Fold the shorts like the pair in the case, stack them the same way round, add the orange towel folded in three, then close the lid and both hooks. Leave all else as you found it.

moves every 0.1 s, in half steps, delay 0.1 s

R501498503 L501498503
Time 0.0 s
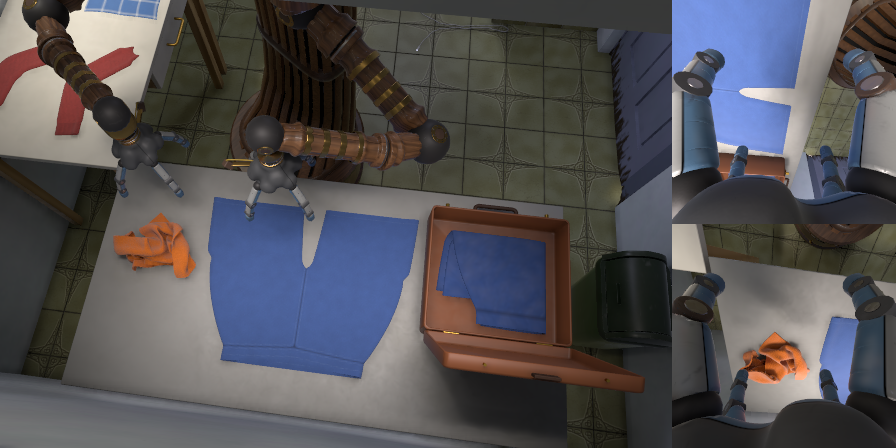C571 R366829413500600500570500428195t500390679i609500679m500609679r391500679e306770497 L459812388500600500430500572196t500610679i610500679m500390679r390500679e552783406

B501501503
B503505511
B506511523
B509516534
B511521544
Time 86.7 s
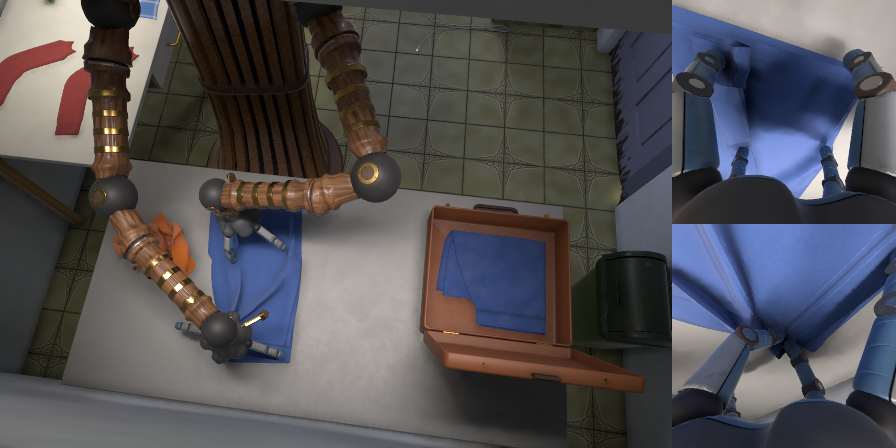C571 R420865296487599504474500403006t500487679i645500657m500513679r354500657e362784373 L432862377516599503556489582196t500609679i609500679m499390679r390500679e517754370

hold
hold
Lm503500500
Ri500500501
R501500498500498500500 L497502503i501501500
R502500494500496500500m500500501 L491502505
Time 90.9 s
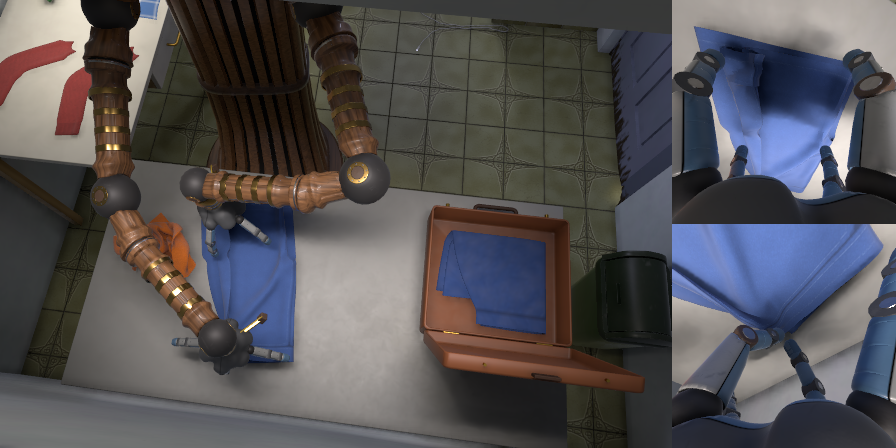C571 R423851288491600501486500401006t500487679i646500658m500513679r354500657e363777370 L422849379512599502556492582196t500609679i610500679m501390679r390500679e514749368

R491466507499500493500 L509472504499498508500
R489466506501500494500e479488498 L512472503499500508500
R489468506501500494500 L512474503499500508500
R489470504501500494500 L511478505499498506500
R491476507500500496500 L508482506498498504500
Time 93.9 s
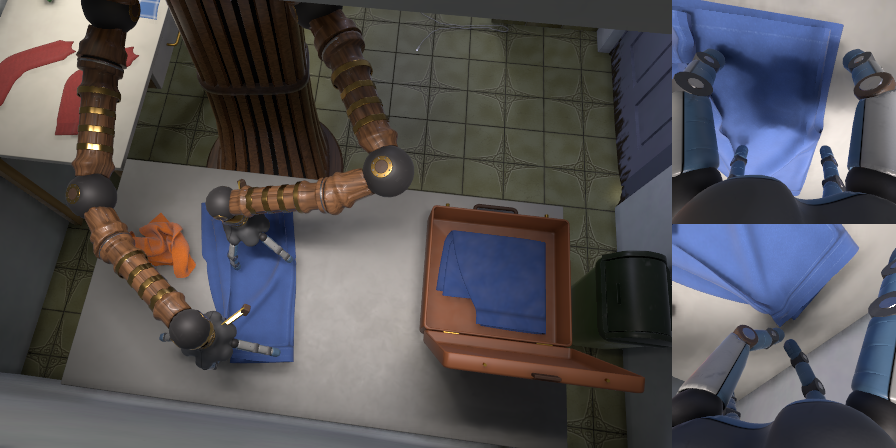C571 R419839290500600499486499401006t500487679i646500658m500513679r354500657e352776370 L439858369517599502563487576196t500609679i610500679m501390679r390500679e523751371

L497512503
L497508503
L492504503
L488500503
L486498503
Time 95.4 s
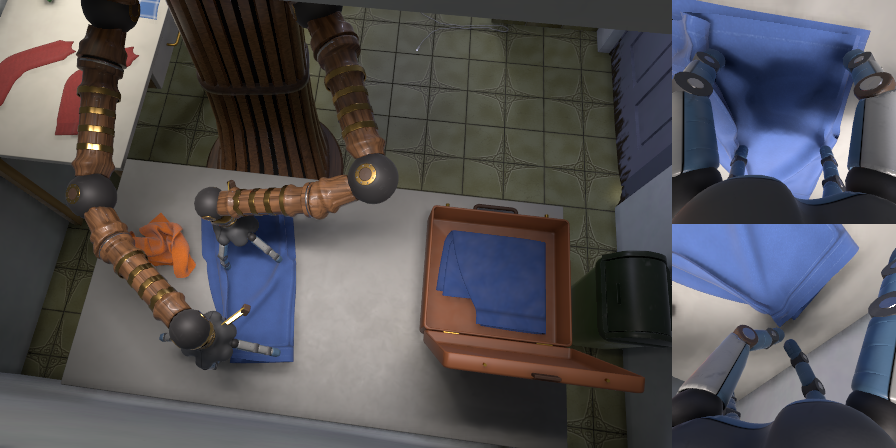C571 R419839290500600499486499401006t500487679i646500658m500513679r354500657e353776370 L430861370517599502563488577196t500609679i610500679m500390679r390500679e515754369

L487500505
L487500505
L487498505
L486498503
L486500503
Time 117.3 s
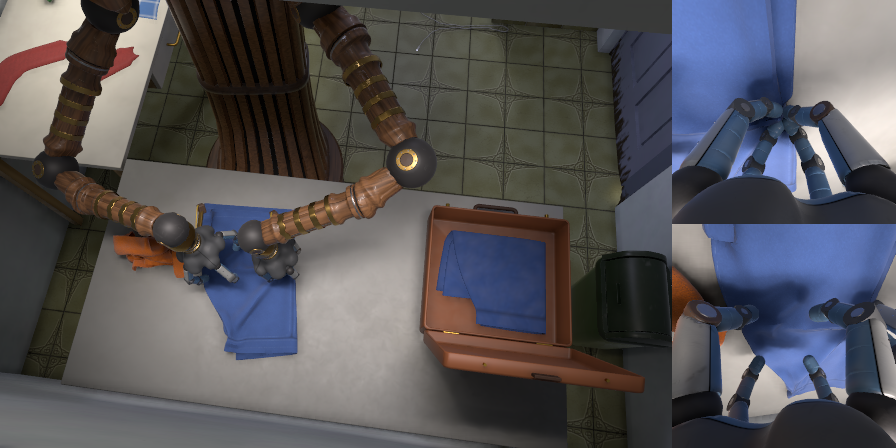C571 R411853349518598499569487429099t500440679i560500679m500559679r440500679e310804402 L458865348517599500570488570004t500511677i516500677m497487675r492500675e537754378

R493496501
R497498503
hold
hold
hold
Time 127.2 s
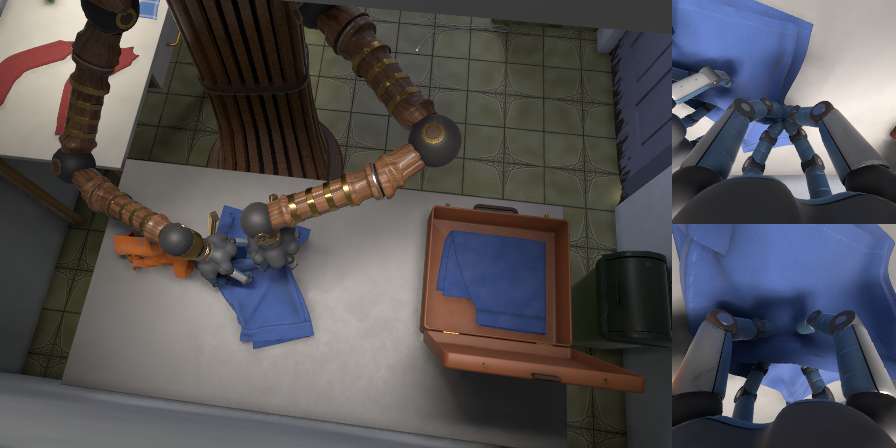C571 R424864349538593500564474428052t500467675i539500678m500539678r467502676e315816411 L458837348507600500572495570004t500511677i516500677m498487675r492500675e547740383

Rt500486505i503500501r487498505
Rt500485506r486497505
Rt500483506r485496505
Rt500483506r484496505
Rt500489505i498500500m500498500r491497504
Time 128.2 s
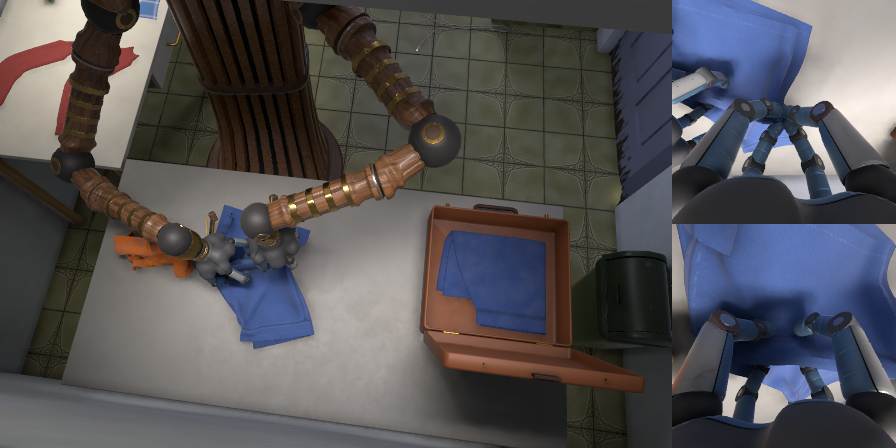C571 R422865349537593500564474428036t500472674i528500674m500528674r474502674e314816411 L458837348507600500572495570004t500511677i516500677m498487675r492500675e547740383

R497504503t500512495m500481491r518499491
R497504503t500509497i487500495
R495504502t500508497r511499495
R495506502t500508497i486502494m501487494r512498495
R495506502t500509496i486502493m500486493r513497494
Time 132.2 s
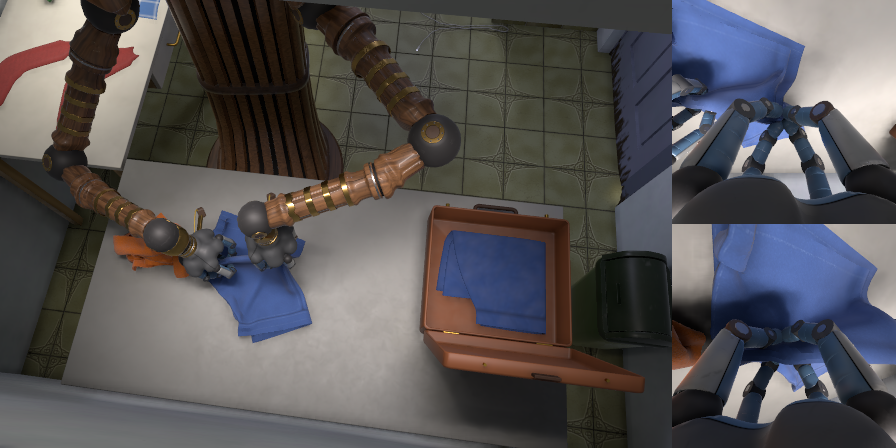C571 R415856349535594499565475428008t500486673i513494673m500514673r489506672e310814412 L457834348507600500571495570004t500510677i516500677m498487675r493500675e547739383

R490450502501500507500t500513492e496468470 L501474503
R488446502501500507500i480506486e494464467 L501470503
R490442502499500506500e496464468 L501464503499498497500
R490438502499500506500 L501462503
R490436502501498507500 L501460503e494472499
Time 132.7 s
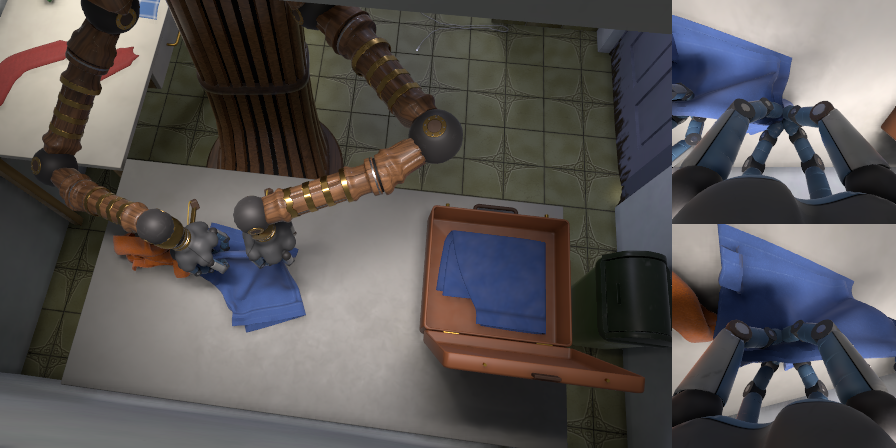C571 R413842349529596499566479428008t500486673i513494673m500514674r489506672e308806404 L457826348508600500571495570004t500510677i516499677m498487675r493500675e547734383

R491436501501498507500 L502458501501500498500
R493436501499500506500m499477485e503454467 L502456501
R495436502499500506500t500513492e493434466 L502456501
R497440503500498504500e487424464 L503460503
R497442503501498503500i479506486e489436469 L503460503
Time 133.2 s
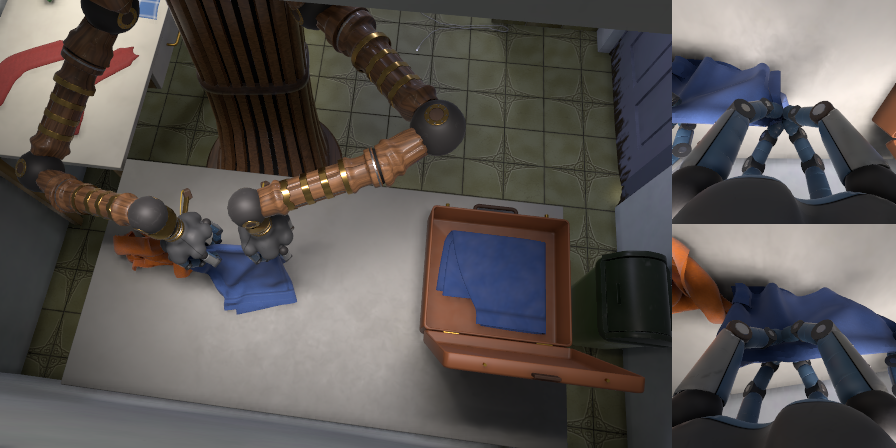C571 R411824349523597499568483429008t500486673i513494673m501514674r489507672e307789393 L456814348508600500571494570004t500511677i516499677m498487675r493500675e547725384

R497442501501500503500e491434470 L504456502
R497442501r521493486e490428472 L504454502
R499442502499500502500e494440478 L504454502
R498442504e503458482 L504454502
R498444504502500501500e505462483 L502454501
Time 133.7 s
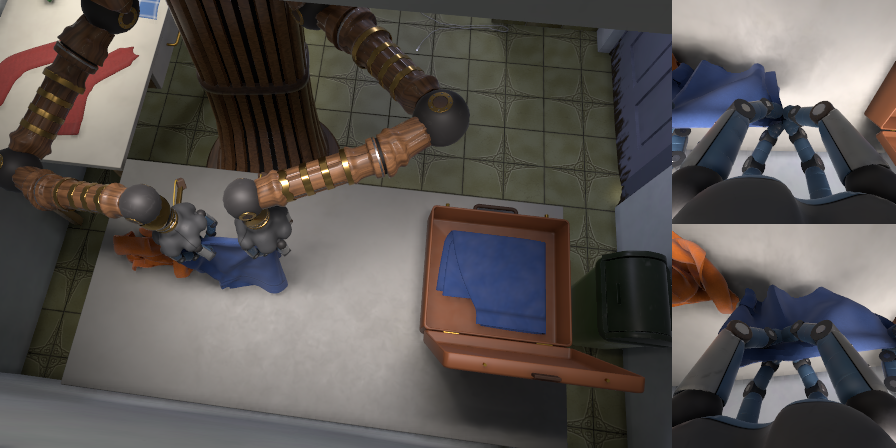C571 R411810349521598499568485429008t500486674i512494673m500514674r489507672e305775388 L457803348508600500571494570004t500511677i516499677m498487675r492500675e547720385

R497446501501500503500e499446482 L501456503
R497448501e494430484 L502454501
R499450502e497442488 L504454502
R497452503502500501500 L501454503
R498454504 L501456503
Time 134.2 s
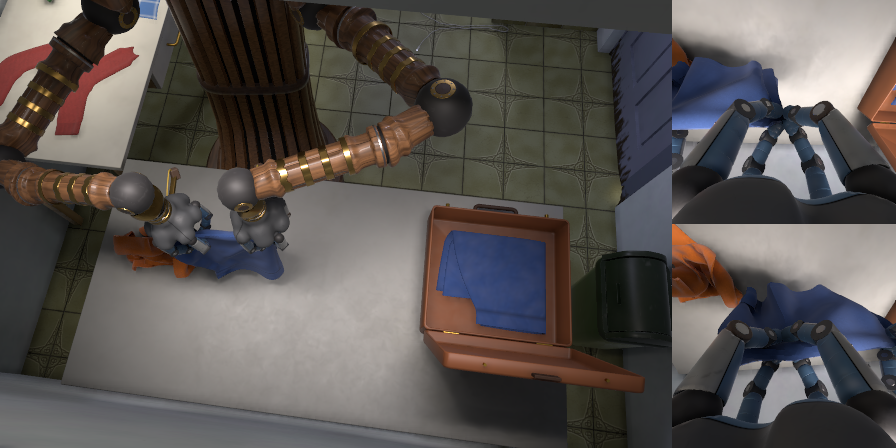C571 R411796349519598499568486428008t500486674i512494673m500514674r489507672e305759383 L457790348508600500571494570004t500511677i515499677m497487675r492500675e547713387

R499456502499498502500 L504458502
R497458501t500514492e501452494 L504460502
R497460501e493432497 L504460502
R497462501502502501500m500476484e497446497 L503462503
R497466501e504472495 L501466503
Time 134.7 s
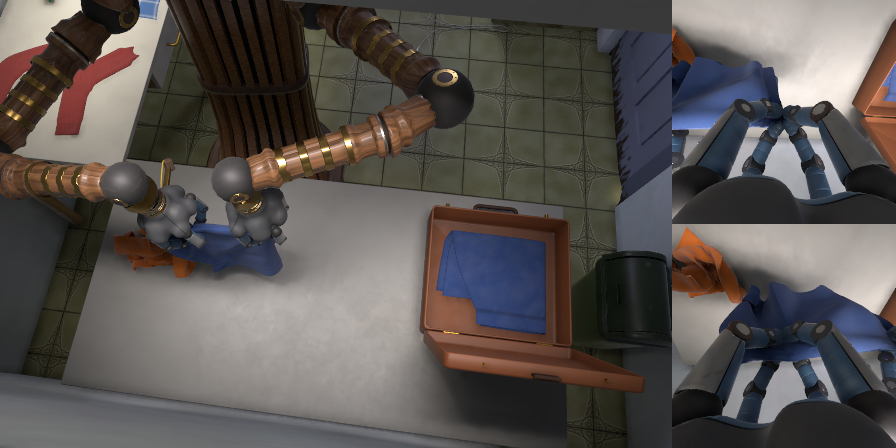C571 R411785349517599500569488428008t500487674i512494673m501514674r489507672e305746381 L457779348508600500571494570004t500511677i515499677m497487675r492500675e547708389

R499468502500500500500i478506485r522493486 L502468501
R498472504t500514491 L504472502
R497472501 L502470501
R497476501499500502500m499475483 L501476503e491486496
R498480504 L503480503e493488497
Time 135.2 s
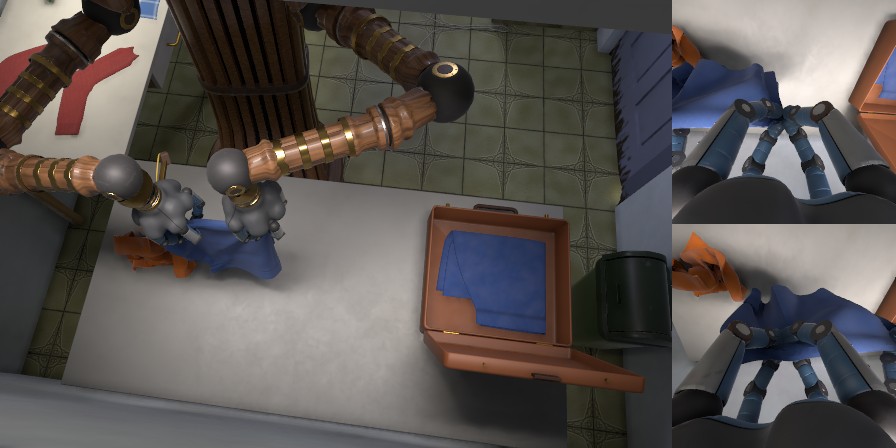C571 R411778349516599499569488428008t500486674i512494674m501514675r489507673e306741381 L457772348508600500571494570004t500511677i515499677m497487675r492500675e546704390

R498488504 L503488503e494494498
hold
hold
hold
hold
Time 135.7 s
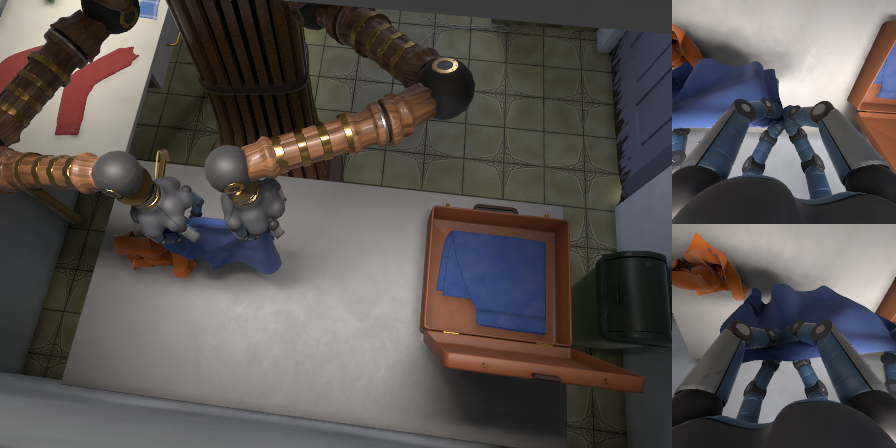C571 R411777349516599499569488428008t500486674i512494674m501514675r489507673e306740380 L457770348508600500571494570004t500511677i515499677m497487675r492500675e546703390

hold
hold
hold
hold
hold
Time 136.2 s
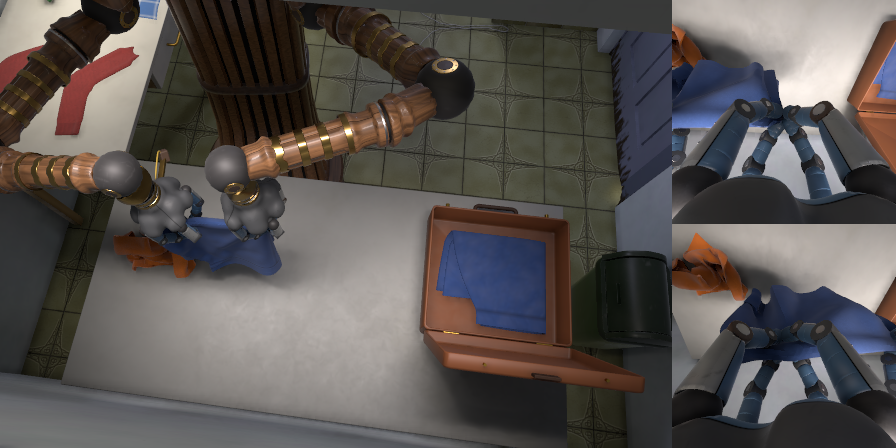C571 R411777349516599499569488428008t500486674i512494674m501514675r489507673e306740380 L457770348508600500571494570004t500511677i515499677m497487675r492500675e546703390

hold
hold
hold
hold
hold
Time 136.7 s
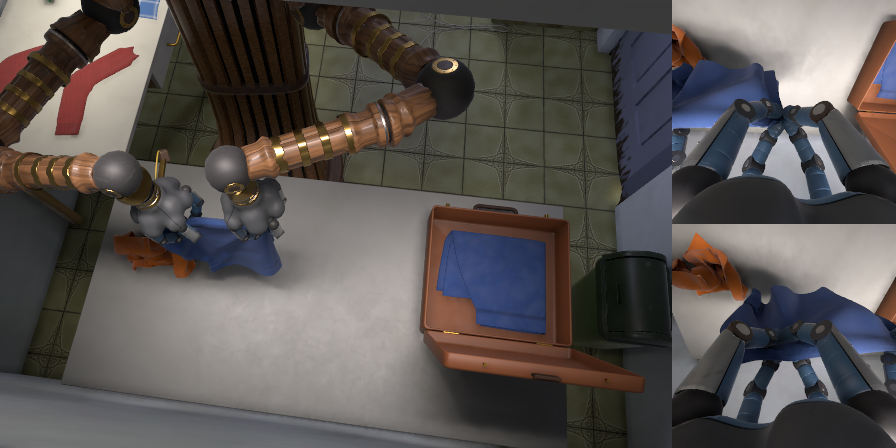C571 R411777349516599499569488428008t500486674i512494674m501514675r489507673e306740380 L457770348508600500571494570004t500511677i515499677m497487675r492500675e546703390

hold
hold
hold
hold
hold
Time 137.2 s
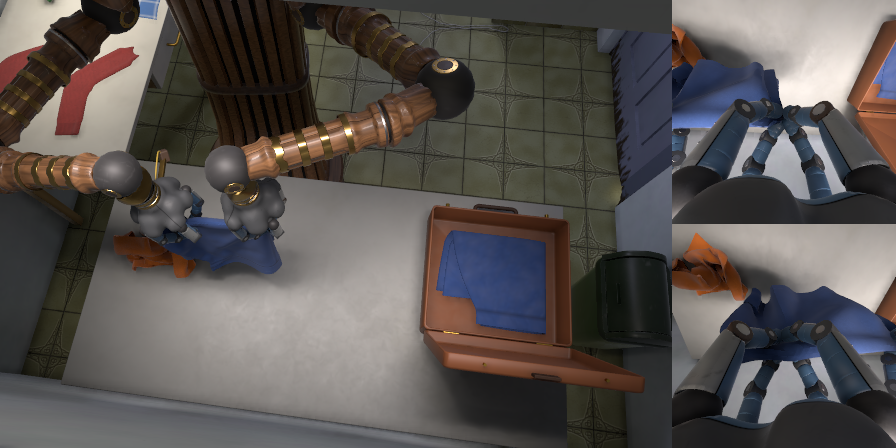C571 R411777349516599499569488428008t500486674i512494674m501514675r489507673e306740380 L457770348508600500571494570004t500511677i515499677m497487675r492500675e546703390

B500503500
B500507499
B501513498
B501519498
B501525498
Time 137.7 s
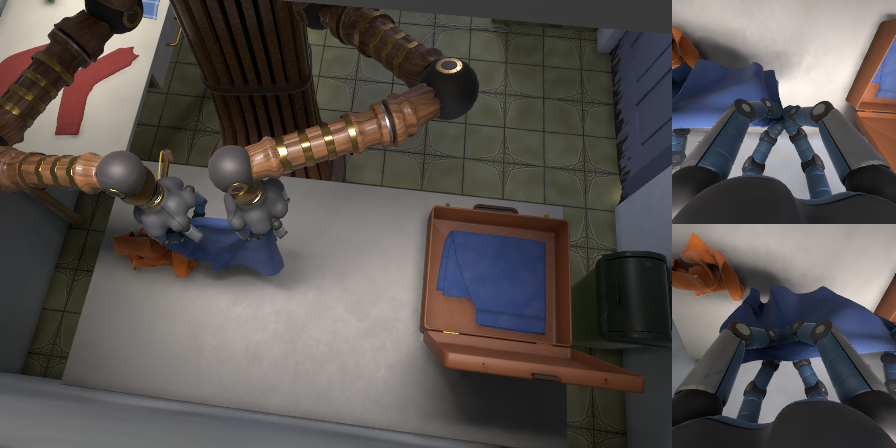C571 R414777349516599499568488428008t500486674i512494674m501514675r489507673e309740381 L459770348509600500571494570004t500511677i515499677m497487675r492500675e549703390

B501530497
B502535497
B502540496
B502544496
B502548495
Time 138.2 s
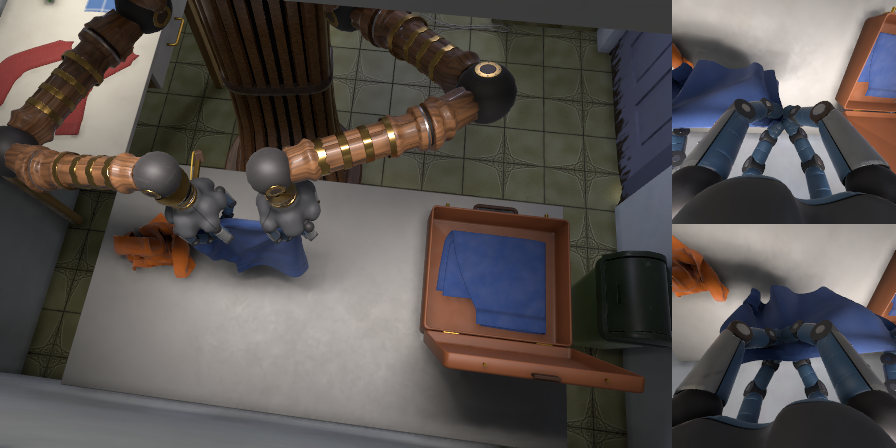C571 R434777348516599499567488427008t500486674i512494674m501514675r489507673e329740381 L479770346509600500572494569004t500511677i515499677m497487675r492500675e570703387

B503553495
B503557494
B503559494
B503562494
B503565494
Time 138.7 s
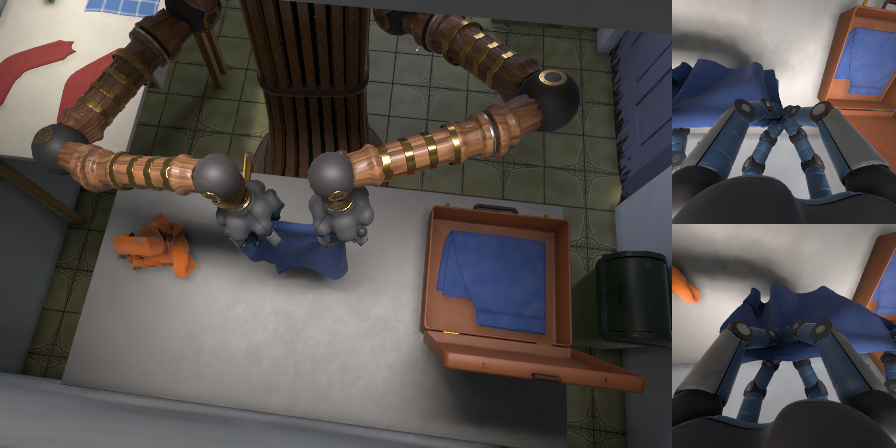C571 R462777346516599498566488426008t500486674i512494674m501514675r489507673e358740382 L507770343509600500574494567004t500511677i515499677m497487675r492500675e599703382

B503567493
B503568493
B503569493
B504569494
B504569494
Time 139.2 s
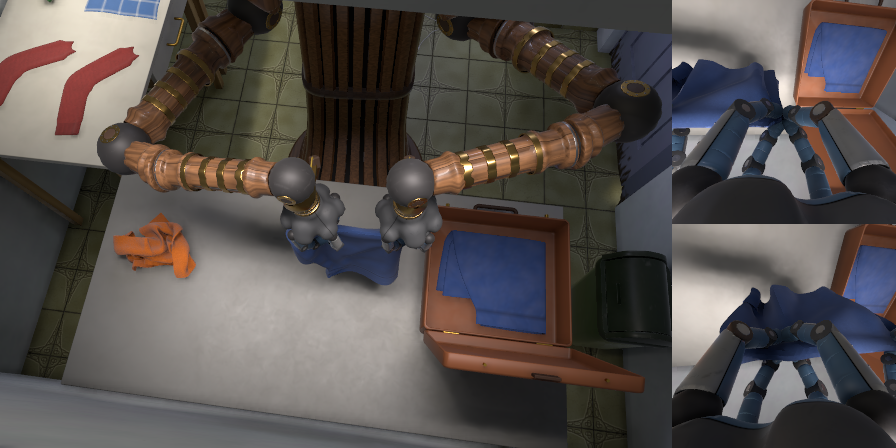C571 R492777344516599498564488424008t500486674i512494674m501514675r489507673e386740382 L538770340508600500575494565004t500511677i515499677m497487675r492500675e626703377

B503569493
B503568493
B504567493
B503565494
B503562494
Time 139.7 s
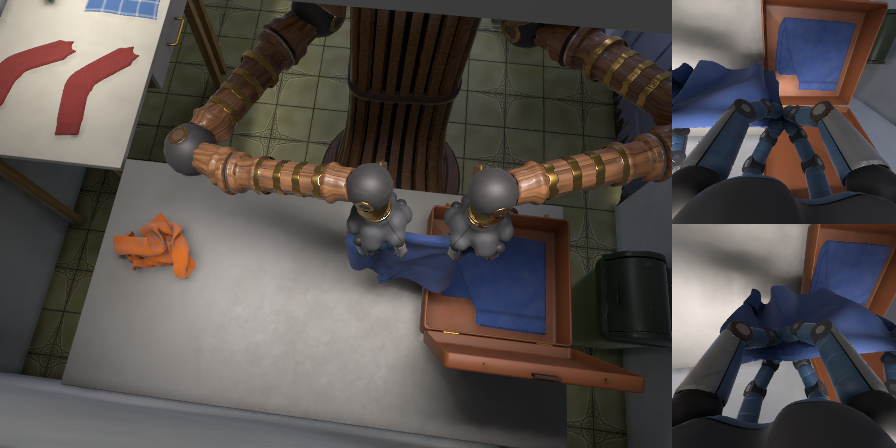C571 R529777339516599498562488422008t500486674i512494674m501514675r489507673e427740380 L574770334508600499577494563004t500511677i515499677m497487675r492500675e667703368

B503559494
B503557494
B502553495
B502549495
B502545496
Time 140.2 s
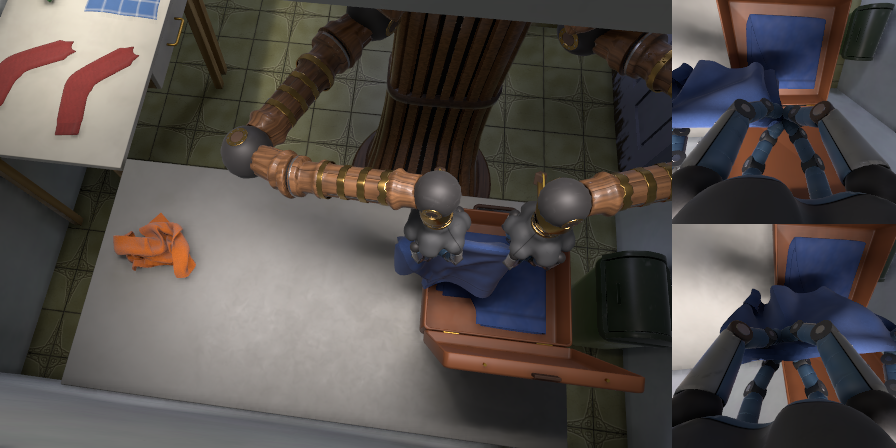C571 R554777336516599497561488421008t500486674i512494674m501514675r489507673e450740379 L599770330508600499578494562004t500511677i515499677m497487675r492500675e690703363

B502540496
B502535496
L497498501499500497500 B502530497
B501525498
B501519498
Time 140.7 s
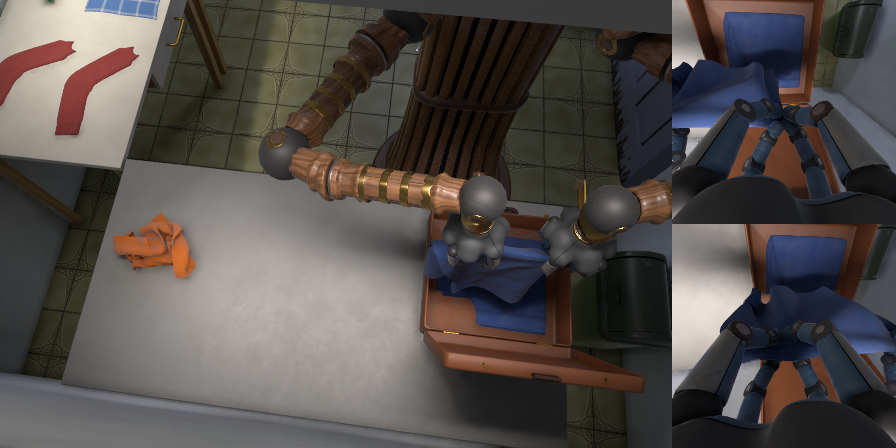C571 R571777333516599497559488420008t500486674i512494674m501514675r489507673e469740377 L617770326509600499579494561004t500511677i515499677m497487675r492500675e709703358

L500498504 B501514498
B500508499
hold
hold
hold
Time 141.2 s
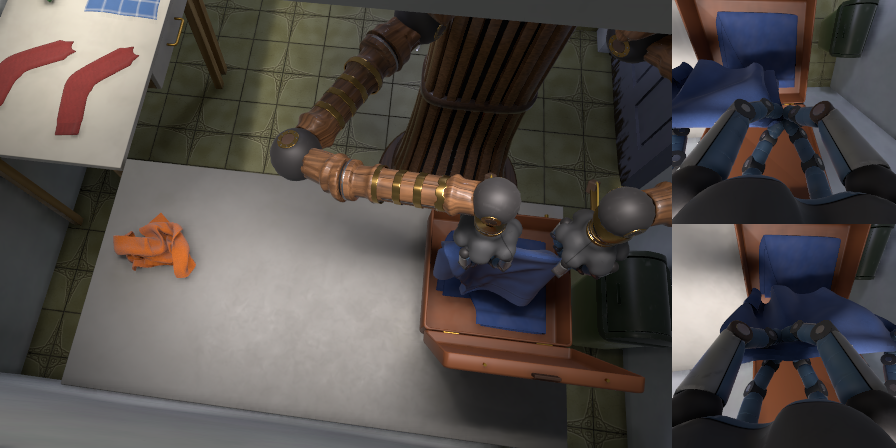C571 R576777333516599497559488420008t500486674i512494674m501514675r489507673e475740377 L621770326509600499579494560004t500511677i515499677m497487675r492500675e715703356

hold
hold
R501498503 L501498503500500500500
R501498503 L501498503
hold
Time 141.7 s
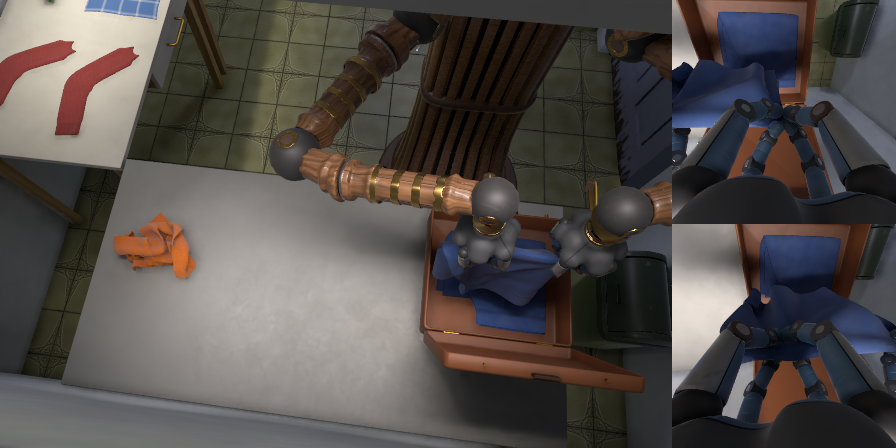C571 R576777333516599497559488420008t500486674i512494674m501514675r489507673e475740377 L620770326509600499579494560004t500511677i515499677m497487675r492500675e714703356

hold
hold
hold
hold
hold
R500498500498500499500 L504498500498500499500
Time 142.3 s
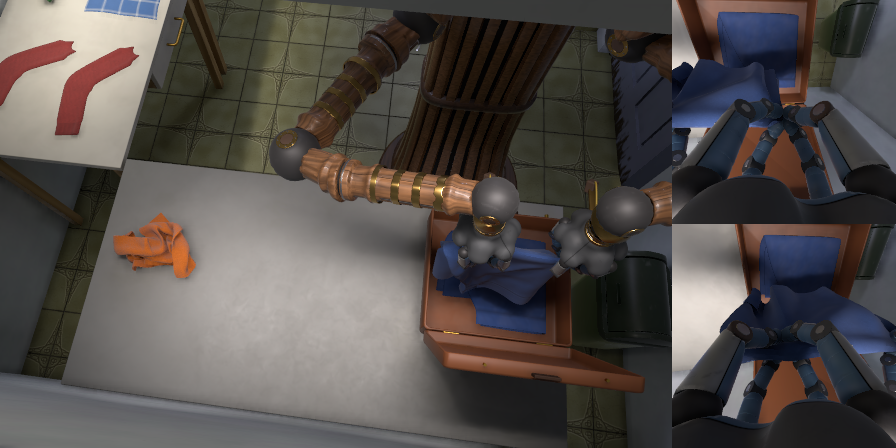C571 R576777333516599497559488420008t500486674i512494674m501514675r489507673e475740377 L620770326509600499579494560004t500511677i515499677m497487675r492500675e714703356

R502498496496500500500 L505500498496500500500
R504500495494500499500 L506500496494500499500
R505500493493500501500 L507500494491500501500
R506500492491500501500 L508500491491500501500
R508498491491500501500r522493485 L508500491491500501500
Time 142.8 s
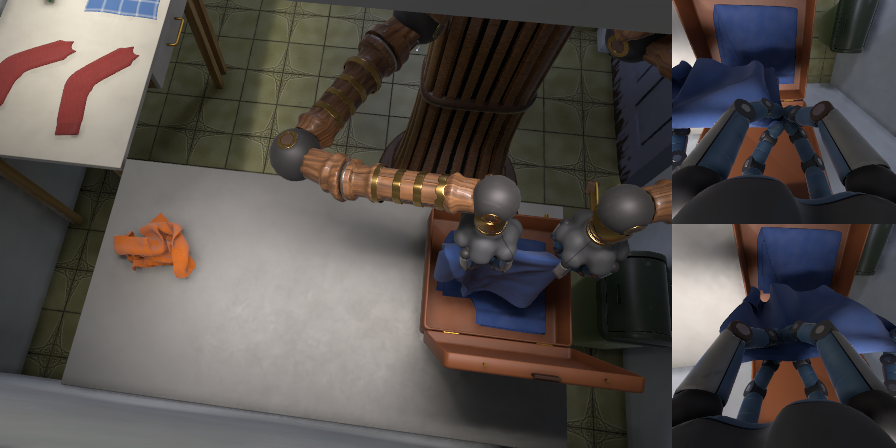C571 R577777330515599492559485421008t500486674i512494674m501514675r489507673e476740376 L621770324508599494580497561004t500511677i515499677m497487675r492500675e716702357

R507498490489502500500 L509500489489500500500
R507500488489502500500 L510500487489500500500
R508500486487500499500 L510500487487502501500
R508498486487500501500 L510502487487502501500
R509498484487502501500 L513502486487500501500
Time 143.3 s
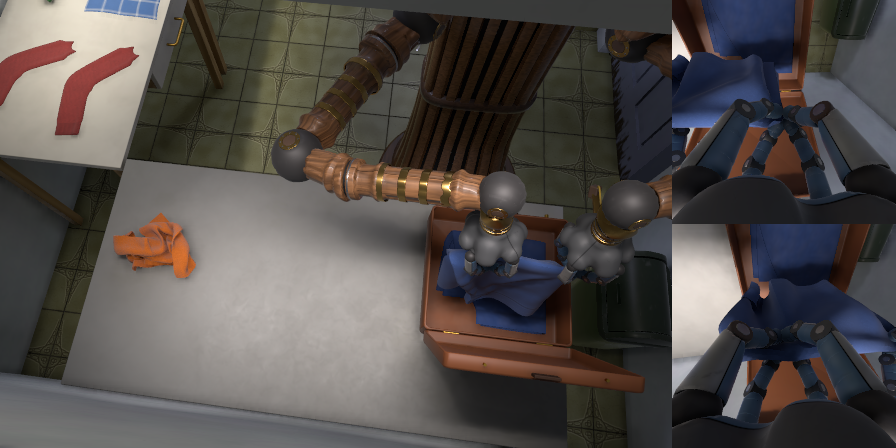C571 R579778327515598484559478422008t500486674i512494673m501514675r489507673e476740376 L623771320507599485580503560004t500511677i515499677m497487675r492500675e719702359

R510500482485502500500 L513500484485500500500e509494508
R510502482485500500500 L512502483485500500500e509494508
R509500484485500500500 L512502483485500500500
R509500484485502500500 L512502483485500500500e514516502
R511500485485502500500 L513502484484500502500e515526500
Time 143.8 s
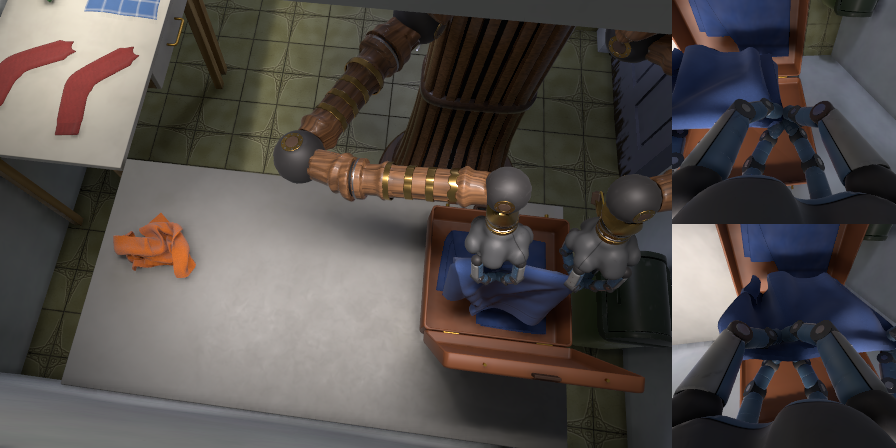C571 R582778321514594470558468425008t500486674i512494673m501514675r489507673e478739375 L627772314507596471580512559004t500511677i515499677m497487675r492500675e723702361

R512500483485500500500 L513504484484500502500e516532498
R512500483485500500500 L513502484485500500500e514530497
R509500484487500501500 L511502485487500501500
R508498486487500501500 L508500486487502501500
R507498488487500499500 L509500489487502501500
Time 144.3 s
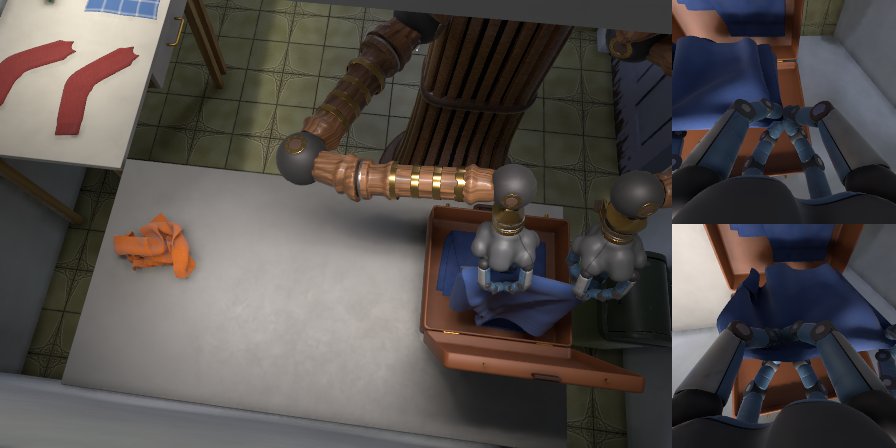C571 R585779316513590459558460429008t500486674i512494673m500514675r489507673e479739374 L630772309505592460580520556004t500511677i515499677m497487675r492500675e727707362

R507500488487500499500e501500498 L509502489487500499500
R507500490487502499500 L509502489489500500500
R505500489489502500500 L507502490489500500500
R504500491491500501500 L508502492491500501500
R504498491491500501500 L508500492491500501500
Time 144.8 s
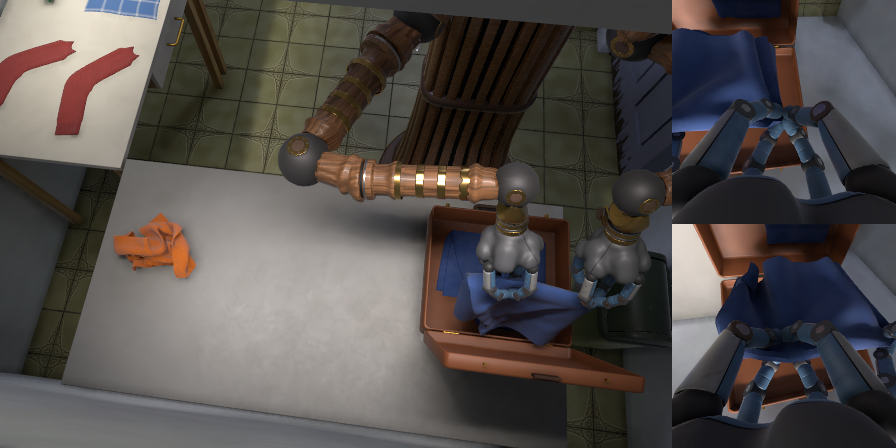C571 R587779311512585449557452433008t500486674i512494673m500514675r489507673e480739373 L632773305504587450581526553004t500511677i515500677m497487675r492500675e730708364

R502498494493500501500 L505500493493500501500
R502498496494500499500 L504498495494500499500
hold
R497498501 L499498502
hold
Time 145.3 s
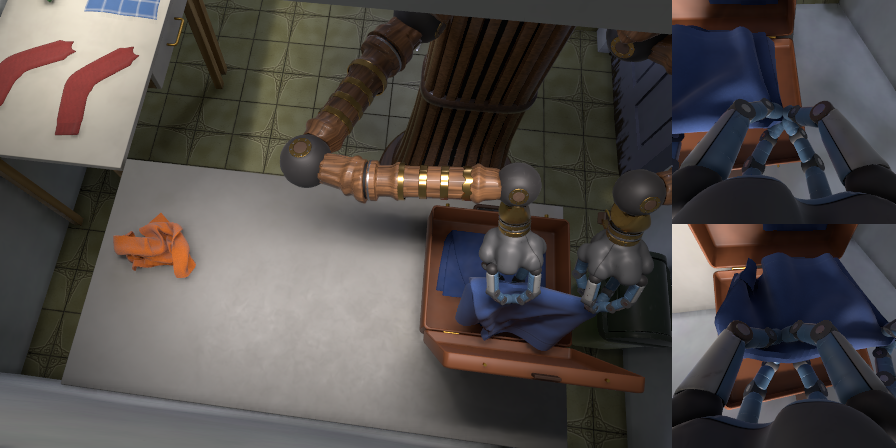C571 R589779309512583445557449436008t500486674i512494673m500514675r489507673e481740373 L633773303504584446580529552004t500511677i515499677m497487675r492500675e732709365

hold
hold
hold
hold
hold
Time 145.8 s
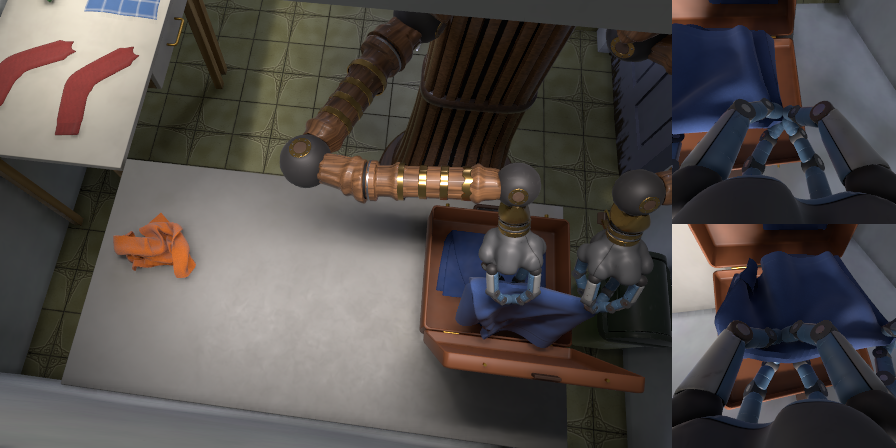C571 R588779309512583445557449436008t500486674i512494673m500514675r489507673e481740373 L633773303504584446580529552004t500511677i515499677m497487675r492500675e731709365

hold
hold
hold
hold
R497506501 L500504500
R496514498 L499512497
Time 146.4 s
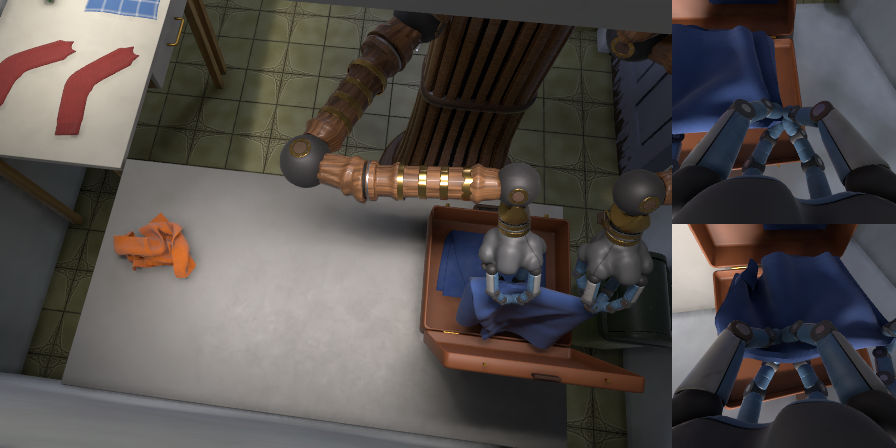C571 R588779309512583445557449436008t500486674i512494673m500514675r489507673e481740373 L633774303504584446580529552004t500511677i515499677m497487675r492500675e731709365

R495520496 L497520497
R494524493501500498500 L496526494501500498500
R494530493503500499500 L496530494
R494536493e497520503 L498534495503498499500e488518488
R496538494501498498500e494522504 L500540496e488518488
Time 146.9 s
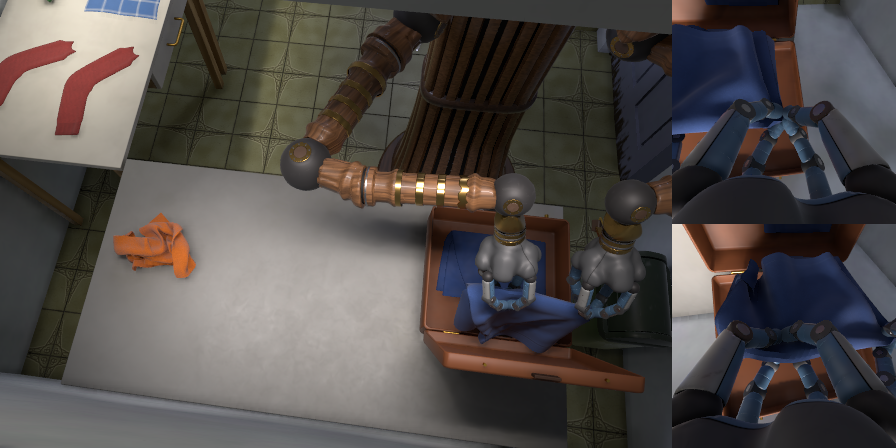C571 R588786307513583446557450435008t500486674i512494673m500514675r489507673e480744373 L632781301505585447581528552004t500511677i515499677m497487675r492500675e730713362

R495542496 L498542495501500498500
R494544498501500498500 L499544497501500498500
R494548499503500499500 L498548499503498499500
R496552500503498497500 L499552502503498497500
R497554503503498497500e494534508 L501552503e487526486
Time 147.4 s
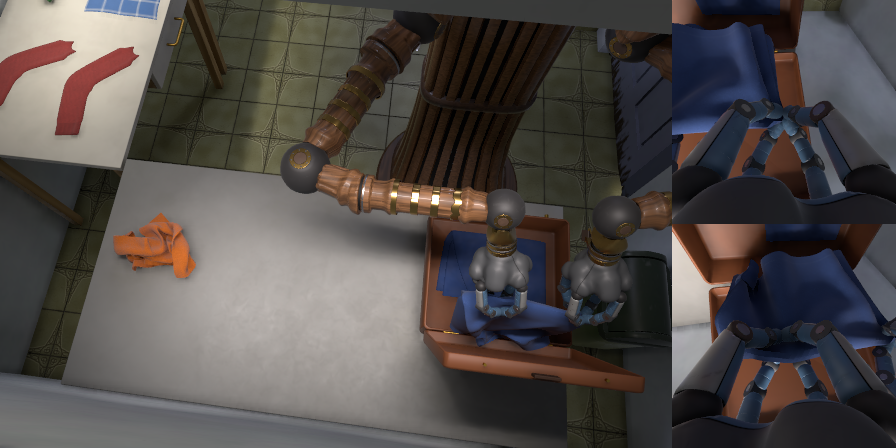C571 R587800305515584448557450434008t500486674i512494673m500514675r489507673e479753375 L632795299506586449580526554004t500511677i515499677m497487675r492500675e728720359

R497554507503500497500e497528507 L500552504503500497500
R497550507503500497500 L501552509503500497500
R496550509 L501550509503498497500
R498550510503498497500 L502550510503498497500
R500546511 L502548510
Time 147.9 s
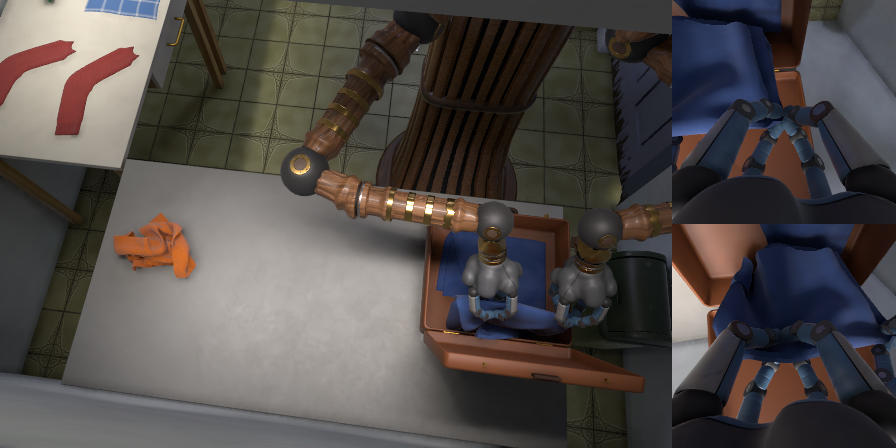C571 R588813307516586451556451433008t500486674i512494673m500514675r489507673e479760376 L632807300508587452581523555004t500511677i515499677m497487675r492500675e726726357

R497542512 L502544512502500496500e489520491
R497538512503500499500e496522509 L503538512503500497500
R497534512503498497500e498520510 L502532512
R500528511e496518509 L502526510501498498500
R498522510 L502522510
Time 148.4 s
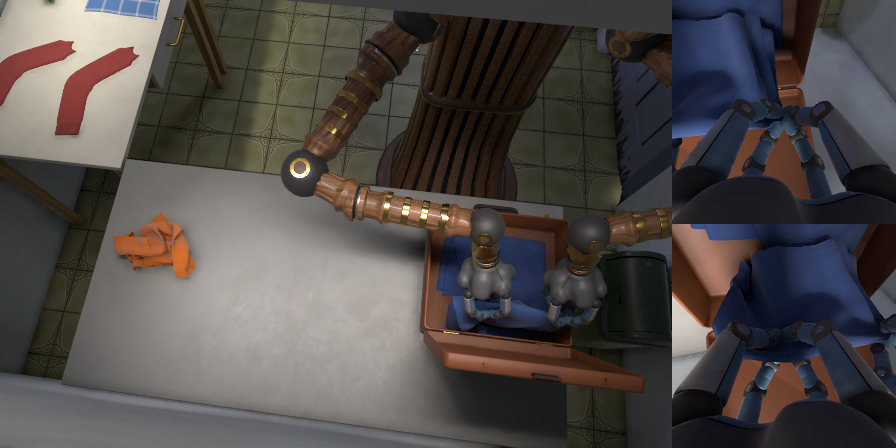C571 R588824309518587453556452433008t500486674i512494673m501514675r489507673e478767379 L633818303510588454581520555004t500511677i515499677m497487675r492500675e725731355

R497510507 L502512505
L503504503501500498500
R498500504
hold
hold
hold
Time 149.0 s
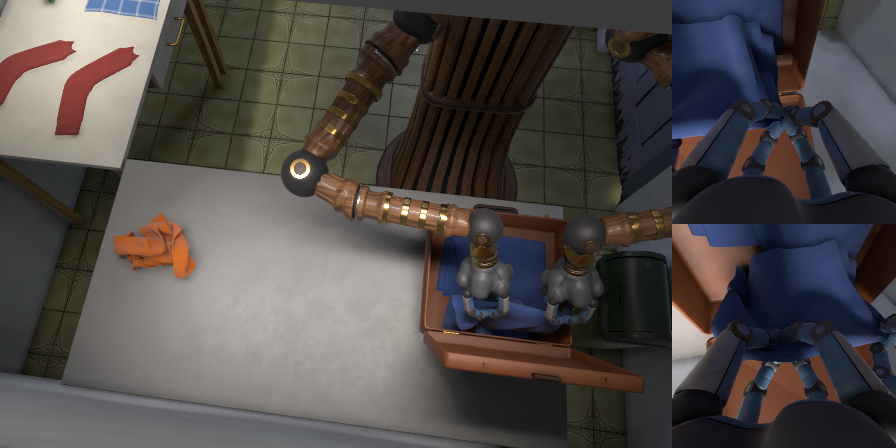C571 R588826310518586453556452433008t500486674i512494673m501514675r489507673e478769380 L633821304510588454581519555004t500511677i515499677m497487675r492500675e725733355

R498504506 L501504503
R499510508501500498500 L502508505
R500512511 L504510511501498498500
R498512514 L503512512
R499512517 L504514517
R500512520 L505514519
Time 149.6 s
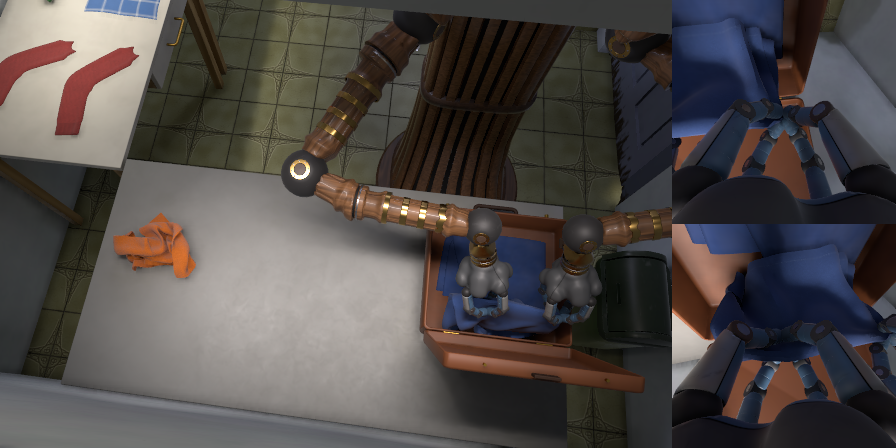C571 R588829312519587454556452432008t500486674i512494673m501514675r489507673e477771381 L633823305511588454581519556004t500511677i515499677m497487675r492500675e725735355

R501512524503500499500 L505512524
R500510530 L505510528501498498500
R501508538501500498500e493508510 L507508535503498497500
R502508542501500498500 L506508542
R503510545 L507508544
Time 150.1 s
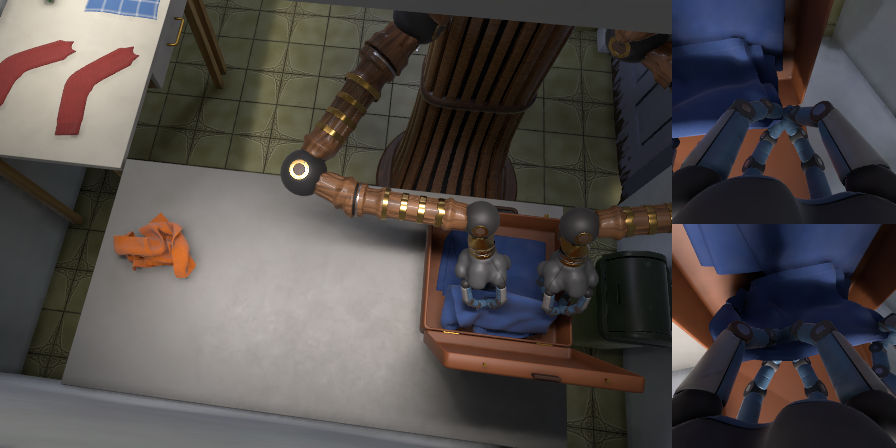C571 R589832319520587454555451432008t500486674i512494673m501514675r489507673e476774383 L634827313512589456581518556004t500511677i515499677m497487675r492500675e726737355

R504514545503500499500 L506512546502498496500
R504516545502500496500 L506516546e495506496
R503518549 L506520546
R503520549e492518514 L506520548
R505522550500498500500e493516512 L507522549499500497500
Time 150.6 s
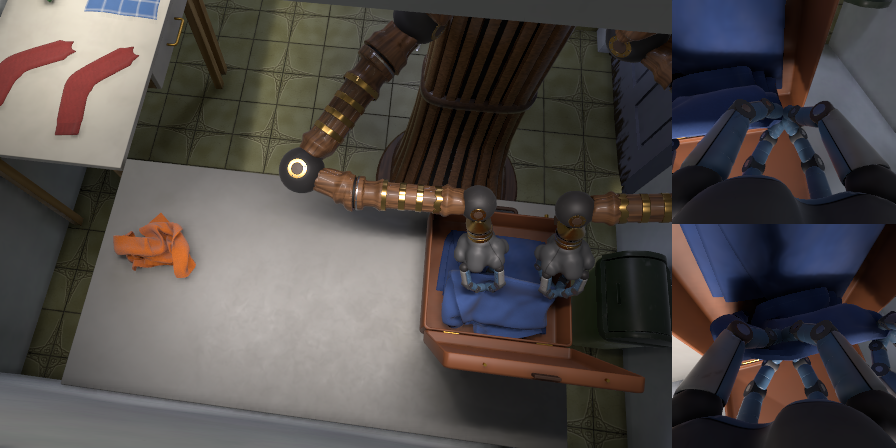C571 R591836331521587455554451431008t500486674i512494673m501514675r489507673e475780387 L636831325513589456580517557004t500511677i515499677m497487675r492500675e726740356

R505524550e496520514 L507524549
R503524549e495524517 L506524548502500496500
R502524546501500498500e495522517 L505524544
R503522543 L506524542
R504520541 L506522542501498498500
